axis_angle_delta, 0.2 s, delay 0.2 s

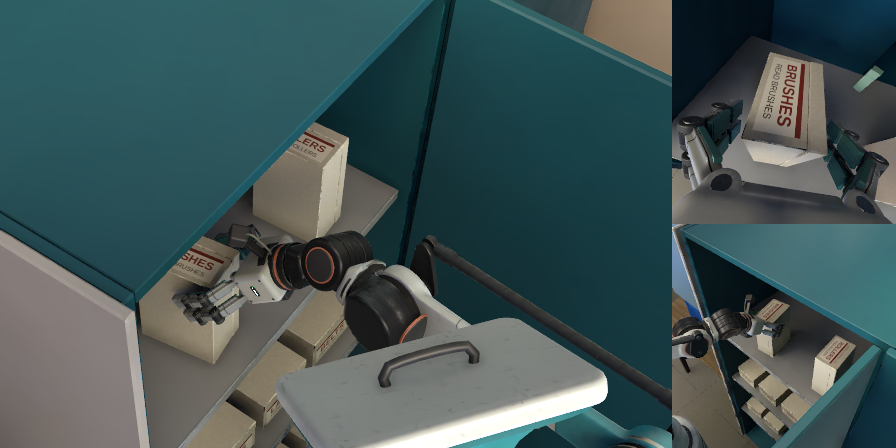R 538 130 154, 69 38 -62, 48 -88 0, 113. Camera -309 641 1453, 48 -43 -76, -59 -80 7

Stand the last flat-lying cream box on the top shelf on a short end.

position: -0.6 -0.4 0.1; rotation: 0.42 0.91 0.02 0.3; gripper: 12.0
